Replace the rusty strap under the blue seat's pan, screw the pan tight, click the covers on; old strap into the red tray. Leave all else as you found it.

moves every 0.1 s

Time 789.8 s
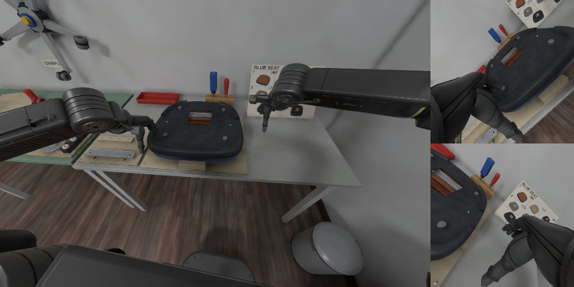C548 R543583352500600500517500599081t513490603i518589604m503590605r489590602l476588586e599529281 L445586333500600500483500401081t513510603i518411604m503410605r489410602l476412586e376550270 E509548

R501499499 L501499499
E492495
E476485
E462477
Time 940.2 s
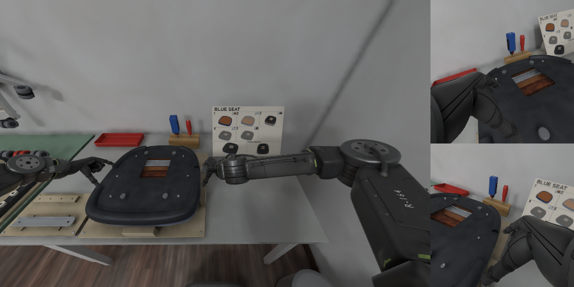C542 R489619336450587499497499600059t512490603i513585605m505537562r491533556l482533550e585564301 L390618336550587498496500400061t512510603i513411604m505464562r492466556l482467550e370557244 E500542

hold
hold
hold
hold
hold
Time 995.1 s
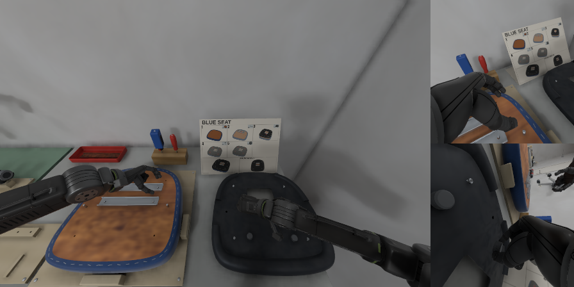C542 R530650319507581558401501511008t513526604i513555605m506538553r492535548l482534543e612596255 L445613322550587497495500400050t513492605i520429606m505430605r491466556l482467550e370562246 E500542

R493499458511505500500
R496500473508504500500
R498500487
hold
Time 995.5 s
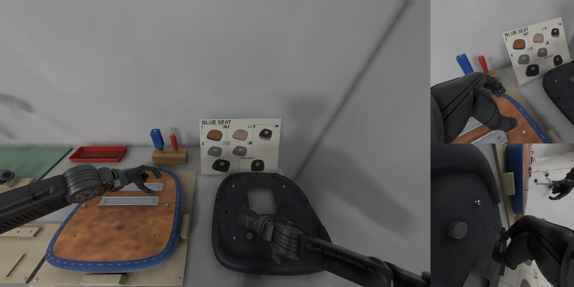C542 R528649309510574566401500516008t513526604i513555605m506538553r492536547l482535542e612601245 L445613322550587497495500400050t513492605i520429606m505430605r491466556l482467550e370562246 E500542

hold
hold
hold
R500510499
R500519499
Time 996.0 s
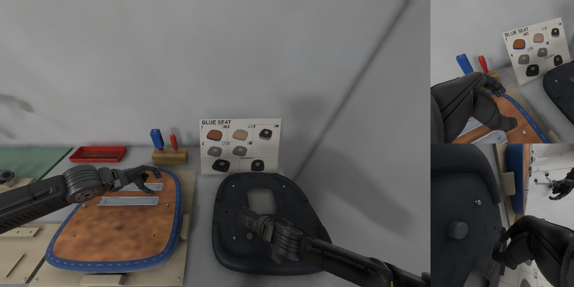C542 R528650308511574566401500516008t513526604i513555605m506538553r492536547l482535542e612601244 L445613322550587497495500400050t513492605i520429606m505430605r491466556l482467550e370562246 E500542

R500522499
R500519498
R501512498
hold
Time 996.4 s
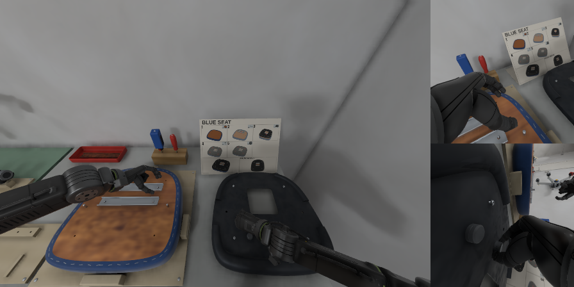C542 R528657308511574566401500516008t513526604i513555605m506538553r492536547l482535542e610604243 L445613322550587497495500400050t513492605i520429606m505430605r491466556l482467550e370562246 E500542

hold
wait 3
R500499500t500505499i501494499
Rt501500500i500499500
Rt500499500i500501500
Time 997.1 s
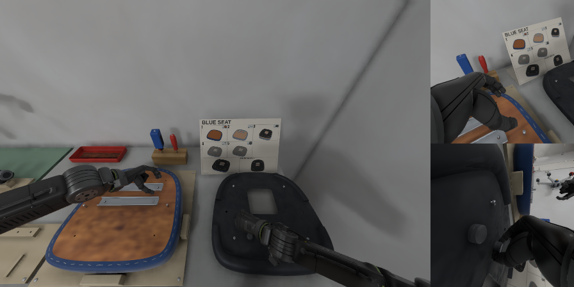C542 R528657308511574566401500516010t513524605i513556605m506538553r492536547l482535542e610604243 L445613322550587497495500400050t513492605i520429606m505430605r491466556l482467550e370562246 E500542

Rt500498500i500502500
Rt500498500i500502500
Rt500498500i500503500
Rt500491500i500508500m500499503r500500502l500499503
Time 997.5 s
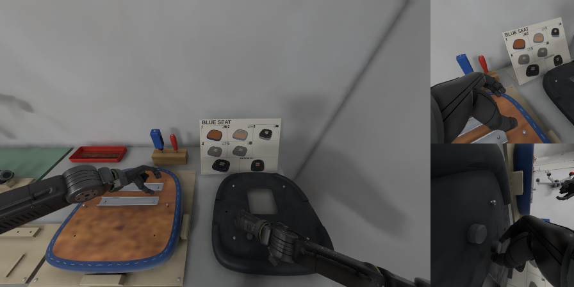C542 R528657308511574566401500516013t513522604i513559605m506538553r492536547l482535542e610604243 L445613322550587497495500400050t513492605i520429606m505430605r491466556l482467550e370562246 E500542

Rt500486500i500514500m500499506r500499503
Rt500481500i500517500m500498506r500498506l501498505
Rt500481500i500518500m500500505l500499502
Rt500482500i500517499m500500504r500500503
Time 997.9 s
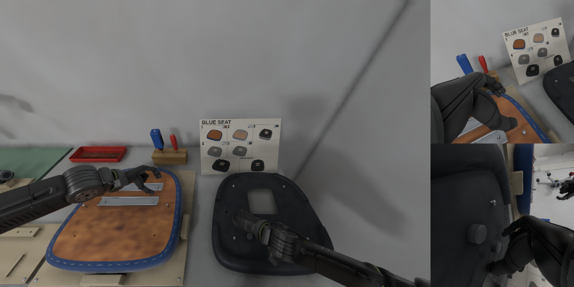C542 R528657308511574566401500516044t513501605i512579606m506536560r492534553l482533547e610604243 L445613322550587497495500400050t513492605i520429606m505430605r491466556l482467550e370562246 E500542

Rt500485498i501513498r500500502l500500501
hold
Ri500502499r500500502
Rl500500501
Rr500500501l500500501
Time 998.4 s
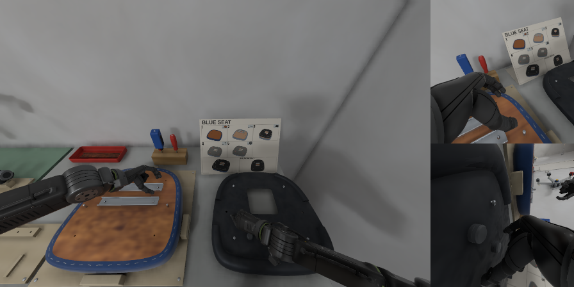C542 R528657308511574566401500516059t513489603i513585605m506536562r492534555l482533548e610604243 L445613322550587497495500400050t513492605i520429606m505430605r491466556l482467550e370562246 E500542

Rl501500502
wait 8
R501499499
R501494497
R500484494
R503475492499501501500
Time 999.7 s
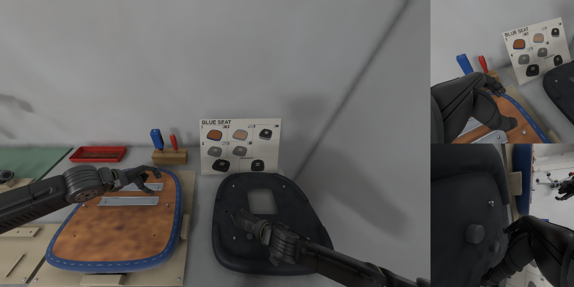C542 R528655308510574566401500516059t513489603i513586605m506536562r492534555l483533550e610603242 L445613322550587497495500400050t513492605i520429606m505430605r491466556l482467550e370562246 E500542

R509469493497504503500
R517470499494508506500
R525477506491512510500
R531485511489514512500 L504500500
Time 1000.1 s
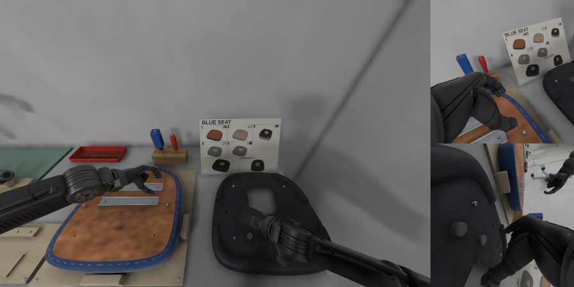C542 R533646307511579561403495524059t513489603i513586605m506536562r492534555l483533550e616596242 L445613322550587497495500400050t513492605i520429606m505430605r491466556l482467550e370562246 E500542

R534490514489516514500 L509502502
R535491515489516514500 L517504504
R535492516488516514500 L525507506
R535492516488516513500 L532509507e510524527
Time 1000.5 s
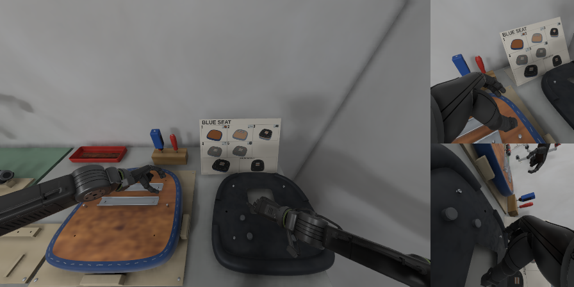C542 R544643312507588547411484543059t513489603i513586605m506536562r492534555l483533550e621586241 L450615323550587497494500400050t513492605i520429606m505430605r491466556l482467550e372566250 E500542

R535492516488517513500 L535510508e514526531
R535493515489517513500 L537510509e517528532
R535493515489516514500 L538511509e519528532
R535493515489516514500 L538511508e522529531
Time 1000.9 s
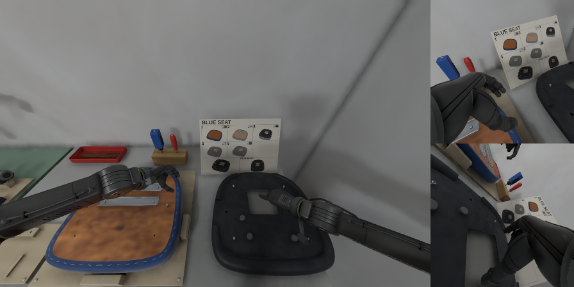C542 R556641316500594533424478562059t513489603i513586605m506536562r492534555l483533550e625577240 L462619326550587497494500400050t513492605i520429606m505430605r491466556l482467550e377576261 E500542

R535492516488516514500 L538511509
R535492516488516513500 L538511509
R535492516488516513500 L538511509
R536493515488517513500 L538511508
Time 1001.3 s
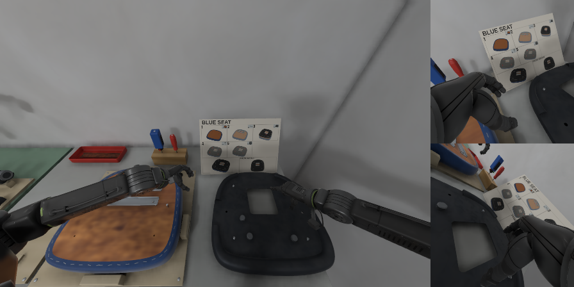C542 R568638322489597520441477578059t513489603i513586605m506536562r492534555l483533550e626569241 L475623330550587497494500400050t513492605i520429606m505430605r491466556l482467550e385585270 E500542

R536493515488517513500 L538511508
R535493515489517514500 L537511508
R535493515489516514500 L537511509
R535493515489516514500 L537510509
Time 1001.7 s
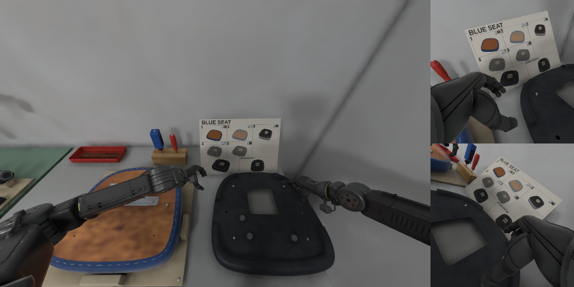C542 R580636327476597510462481590060t513489603i513587605m506536562r492534555l483533550e627565241 L488627333550587497494500400050t513492605i520429606m505430605r491466556l482467550e396593278 E500542

R535493514488516514500 L537510509e534514520
R534493514488516514500 L536510509
R534493514488517514500 L534510508
R533494514489516513500 L530509507
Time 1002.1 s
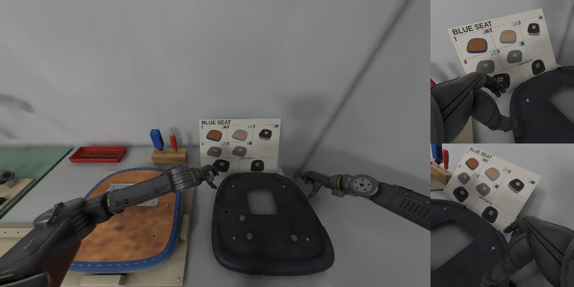C542 R591635331461592502482490598060t513489603i513587604m506536562r492534555l483533550e626566242 L501631336550587497494500400050t513492605i520429606m505430605r491466556l482467550e407598284 E500542

R532494513489515512500 L524507505
R525495510492512510500 L515504503
R514496505495508506500 L507502501
hold
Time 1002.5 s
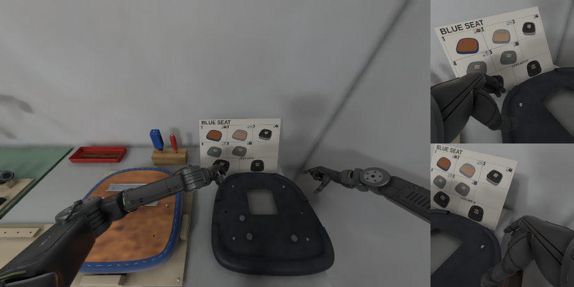C542 R600633335450587500498499600060t513489603i513587604m506536562r492534555l483533550e626568243 L508633338550587497494500400050t513492605i520429606m505430605r491466556l482467550e414601286 E500542

hold
L499499499
hold
hold
hold
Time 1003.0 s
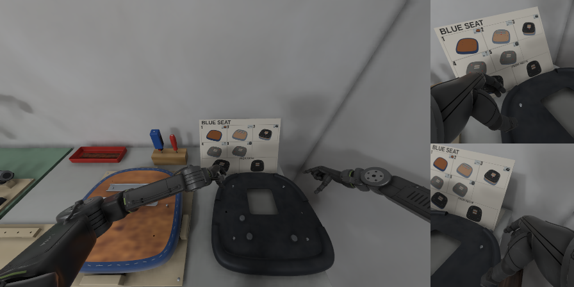C542 R601633335450586500499500600060t513489603i513587604m506536562r492534555l483533550e626568243 L508633338550587497495500400050t513492605i520429606m505430605r491466556l482467550e414601286 E500542

hold
R498499499 L498499499
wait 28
Lt500503500i499496500m499508497
Lt500509500i497489500m499520488
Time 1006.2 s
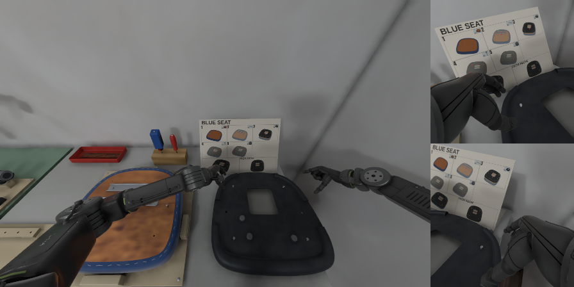C542 R600633335450586500499500600060t513489603i513588604m506536562r492534555l483533550e626568243 L508633338550587497495500400050t513492605i519429606m505431605r491466556l482467550e414601286 E500542

Lt500515499i495486499m499532469
Lt500516499i495487499m500525464
Li496491498
Lm501503488
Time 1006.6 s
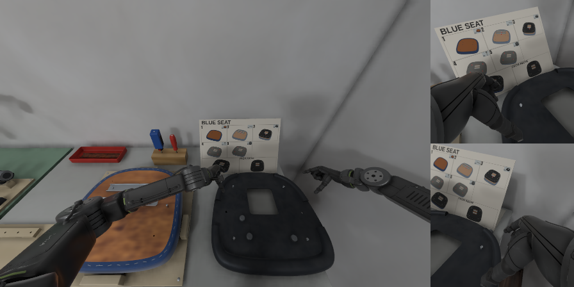C542 R600633335450586500499500600060t513489603i513588604m506536562r492534555l483533550e626568243 L508633338550587497495500400059t512509604i514412604m504463569r491466556l482467550e414601286 E500542

Lm501501495
Lm501500496
Lm500500497
hold
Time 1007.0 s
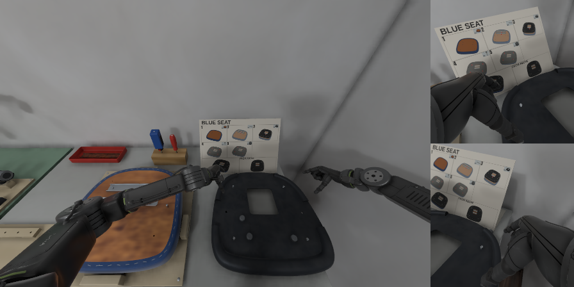C542 R600633335450586500499500600060t513489603i513588604m506536562r492534555l483533550e626568243 L508633338550587497495500400061t513511603i513411604m505463563r491466556l482467550e414601286 E500542

B499501500
B491504500
R499499498 B478510500
B465516500
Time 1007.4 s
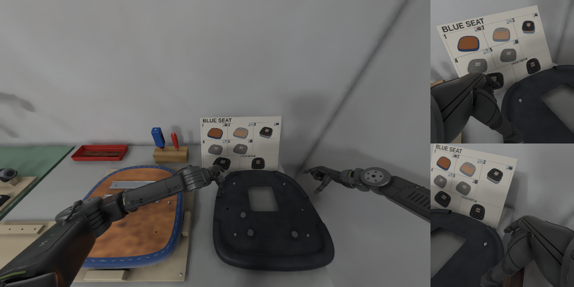C543 R600633334449586499499500600060t513489603i513588604m506536562r492534555l483533550e626568242 L507633336550587497495500400061t513511603i513411604m505463563r491466556l482467550e413601286 E500542

B456520500
L497498496 B451523500
L499500500 B451523500
B456520500
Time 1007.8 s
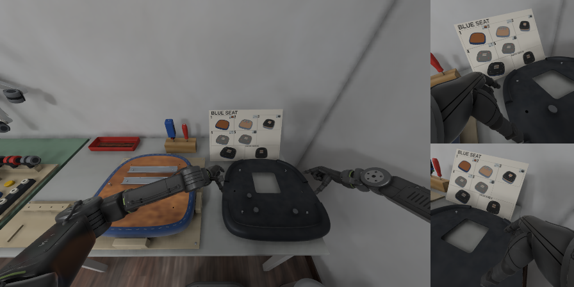C542 R601632336450587500499499600060t513489603i513588604m506536562r492534555l483533550e628568246 L508633338550587498495501400061t513511603i513411604m505463563r491466556l482467550e415601290 E500542

B465516500
B478510500
hold
hold
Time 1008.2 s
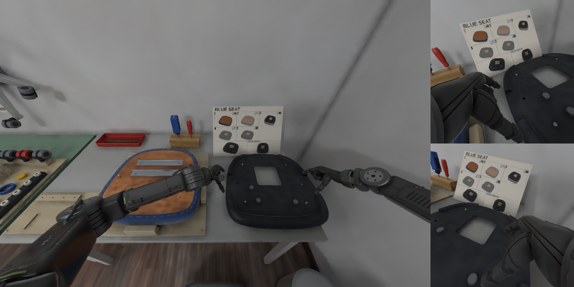C542 R601632336450587500499499600060t513489603i513588604m506536562r492534555l483533550e626569245 L508633339550587498495501400061t513511603i513411604m505463563r491466556l482467550e415601288 E500542

hold
hold
hold
hold
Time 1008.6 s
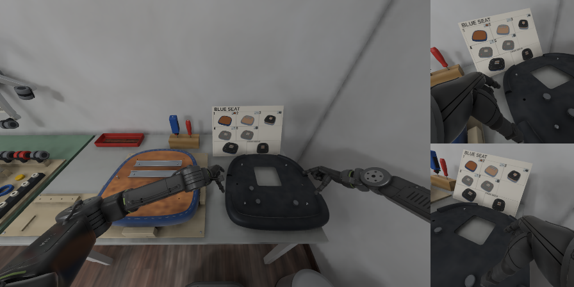C542 R600633335450586500499500600060t513489603i513588604m506536562r492534555l483533550e626568243 L507633338550587497495500400061t513511603i513411604m505463563r491466556l482467550e414601286 E500542

hold
hold
hold
hold
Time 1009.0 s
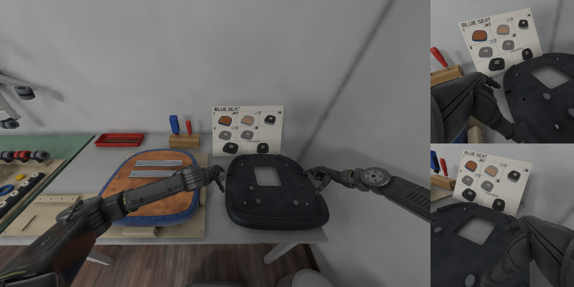C542 R600633335450586500499500600060t513489603i513588604m506536562r492534555l483533550e626568243 L508633338550587497495500400061t513511603i513411604m505463563r491466556l482467550e414601286 E500542

hold
hold
hold
hold
R510503499 L499504499
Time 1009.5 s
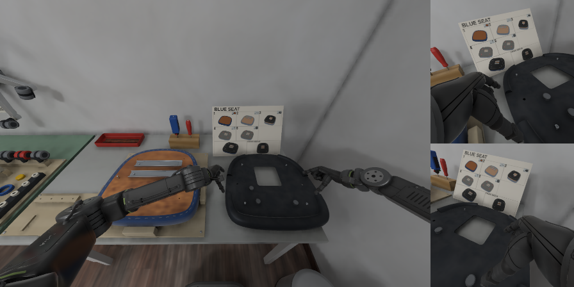C542 R600633335450586500499500600060t513489603i513588604m506536562r492534555l483533550e626568243 L508633338550587497495500400061t513511603i513411604m505463563r491466556l482467550e414601286 E500542

R521508499 L499509499
R535515499 L499515499
R545519499 L500519499
R551521499 L500522499
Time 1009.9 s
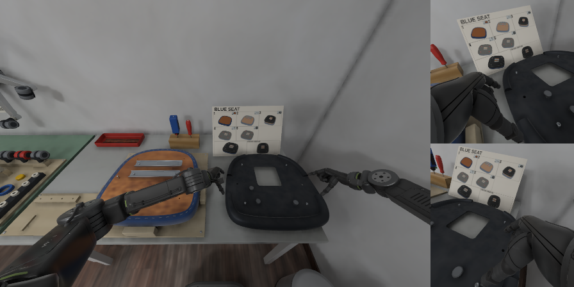C542 R611637336450586500499500600060t513489603i513588604m506536562r492534555l483533550e625572244 L508637338550587497495500400061t513511603i513411604m505463563r491466556l482467550e414603285 E500542

R552522499500500499500 L499522499
R545519499 L499519499
R535514499 L499514498
R520509498 L499508498
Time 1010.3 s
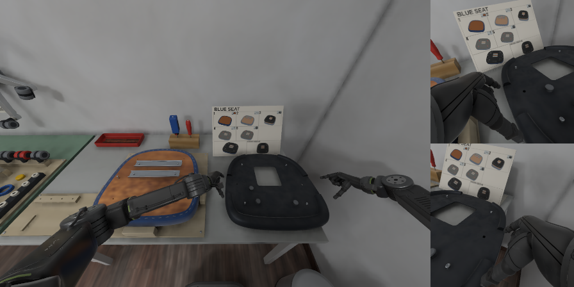C542 R627644335449586500499500600060t513489603i513588604m506536562r492534555l483533550e621581250 L508644338550587497495500400061t513511603i513411604m505463563r491466556l482467550e415605283 E500542

hold
L499501499
hold
hold
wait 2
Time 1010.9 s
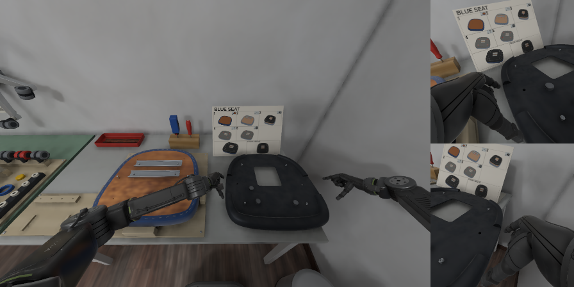C542 R629645335450587500499500600060t513489603i513588604m506536562r492534555l483533550e620582251 L508645338550587497495500400061t513511603i513411604m505463563r491466556l482467550e415606283 E500542

hold
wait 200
R498511499 L500512499
R498524499 L500525499
R497534499 L501535499e508510494
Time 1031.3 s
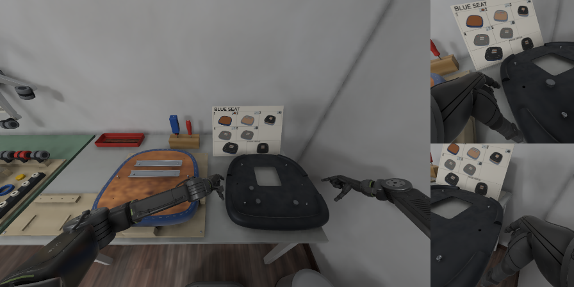C542 R629650335450587500499500600060t513489603i513588604m506536562r492534555l483533550e619585253 L508651338550587497494500400061t513511603i513411604m505463563r491466556l482467550e416607282 E500542

R496537499 L501537499e509510494
R497534499 L501534499
R497527499 L500529498
R497517499 L500518499
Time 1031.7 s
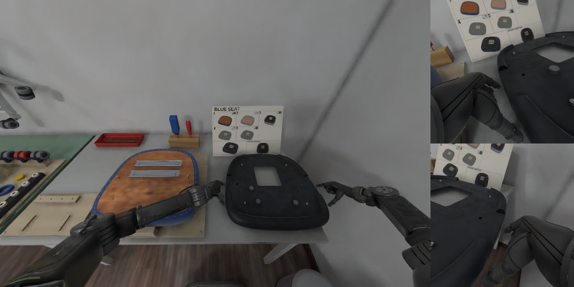C542 R629662335450586500499500600060t513489603i513588604m506536562r492534555l483533550e613592259 L508662338550587497494500400061t513511603i513411604m505463563r491466556l482467550e419611279 E500542

hold
R495502499 L503501499
R492499499 L506499499
R491499498 L507499499
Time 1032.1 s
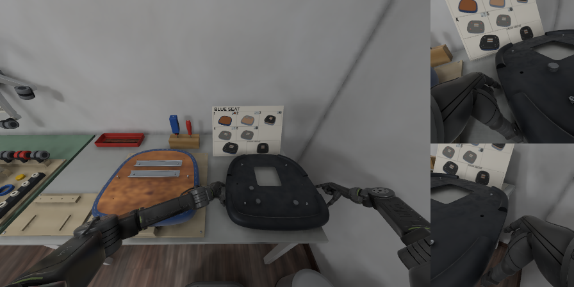C542 R628663335450587500499500600060t513489603i513588604m506536562r492534555l483533550e612593259 L510663338550587497494500400061t513511603i513411604m505463563r491466556l482467550e421612279 E500542

R490498498 L507499499
R492498499 L507499499
R492499499 L506499499
L505500499t503499501
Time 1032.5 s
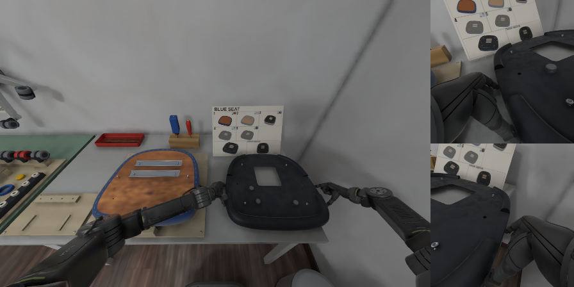C542 R626663335451587500499500600060t509490603i510588604m506536562r492534555l483533550e613593257 L511663338550587498495500400062t508511602i510411603m505463563r491466556l482467550e423612280 E500542

R495499499t505500501i504502500 L504499499t506499501i504501501
R496496498 L503496497
R496491496t507500500i505502500 L503491495t508498501i506501501
R496484494t508500500i506501500 L503485492t509498501
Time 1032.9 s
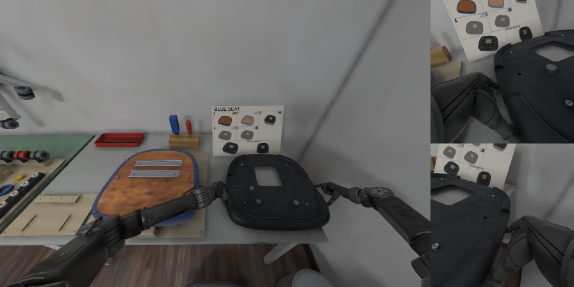C542 R625661334451587499499500600060t508490603i509589603m506536562r492534555l483533550e614592255 L511662337549587497495500400061t508511603i510411603m505463563r491466556l482467550e422612279 E500542

R496478491t509500500i507501500e514483484 L503478490t510499501i507501501
R495476490t510500500e515480484 L502475489t510498501i507501501
R494477490t511500500i508501501 L503476489t510498501i507501501
R494483493t511501500i508500501 L503483492t511498501i507501501
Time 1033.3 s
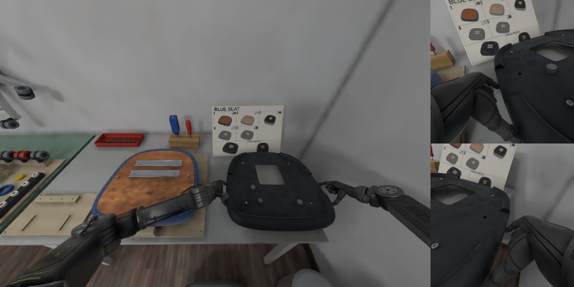C542 R626654332451587500500500600061t509490602i511590603m506536562r492534555l483533550e619585249 L511655334549587498495500400061t509511603i511411603m505463563r491466556l482467550e420611279 E500542

Rt512502501 Lt512498501i508501501
Rt512502501i508499501 Li508502501
Rt513504501i508498501 Lt512498501i508502501
Rt513504501 Lt513497501i508503502
Rt513503501 Li508505502
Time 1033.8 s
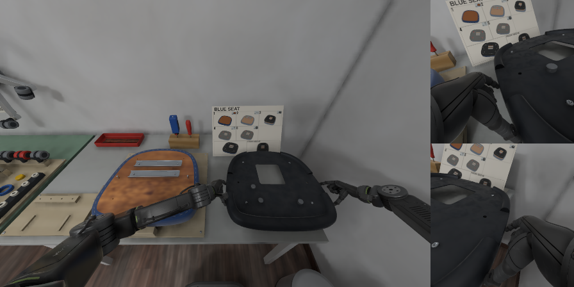C542 R626653331451587500499500600060t510491603i512591602m506536562r492534555l483533550e620583247 L511654334549587498495500400061t510511603i512410603m505463563r491466556l482467550e419611279 E500542

Rt514502500i508496502 Lt514497501i508507503
Rt514501500 Li508508503
Ri508495502 Li508509503
Ri507493502 Li508510503
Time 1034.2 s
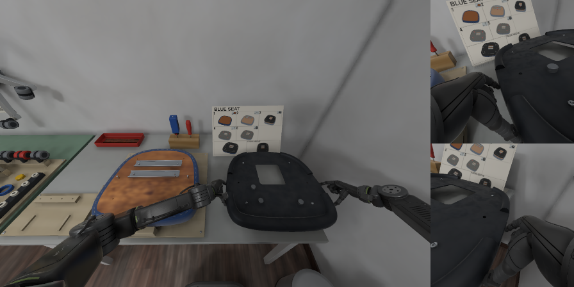C542 R626653331451587499499500600061t511490602i512590603m506536562r492534555l483533550e620583247 L511654334549587498496500400062t511512602i512412604m505463563r491466556l482467550e419611279 E500542

Ri508492503 Lt512495501i508510503
Rt512503500i507491503 Li508511503
Ri507490504 Li508511503
Ri507488504 Lt510493502i508511503
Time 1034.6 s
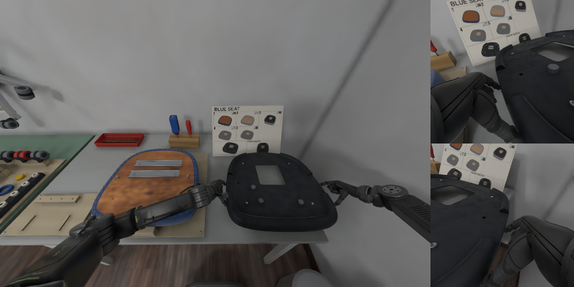C542 R626653331451587499499500600060t511490602i512588604m506536562r492534555l483533550e620583247 L511654334549587498496500400062t512514602i512414604m505463563r491466556l482467550e419611279 E500542

Rt511503501i507487504 Lt509492502
Lt507491502
Lt506491502i509510503
Rt510505501 Lt507492502
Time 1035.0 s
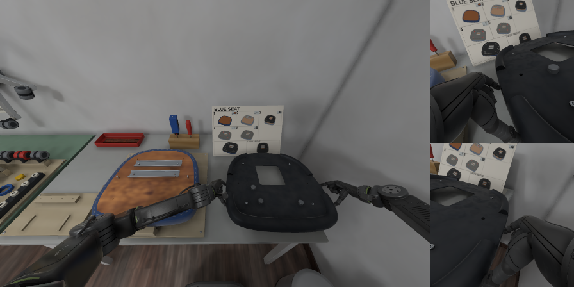C542 R626653331451587500500500600060t512488602i512585605m506536562r492534555l483533550e621583247 L511654334549587498496500400061t511513601i512414605m505463563r491466556l482467550e419611279 E500542

Lt502493502
hold
Rt509504501i508491502 Lt506494502
Lt507496501
Li510510502
Rt508504501
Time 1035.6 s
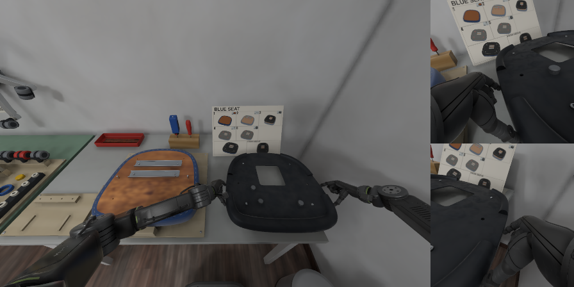C542 R626653331451587500500500600058t512489602i513584605m506536562r492534555l483533550e621583247 L511654334549587498497500400059t510512601i512416605m505463563r491466556l482467550e419611279 E500542

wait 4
Rt508504500 Lt503495502
Lt506495502i510509503
Rt507503500
Lt507496501i511509502
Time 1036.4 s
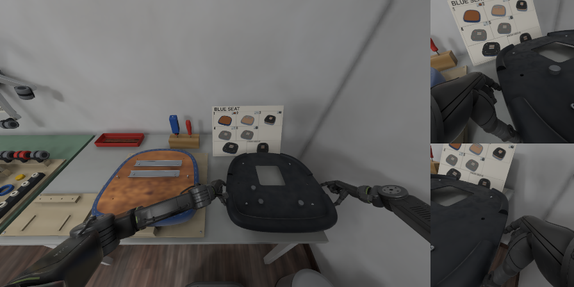C542 R626653331451587500500500600058t511490602i512585605m506536562r492534555l483533550e621583247 L511654334549587498497500400058t510511602i512416605m505463563r491466556l482467550e419611279 E500542

Rt507503501
Rt507503501 Lt506496501
Rt507503501 Lt504496501
Ri509491503 L506497497t505496501
hold
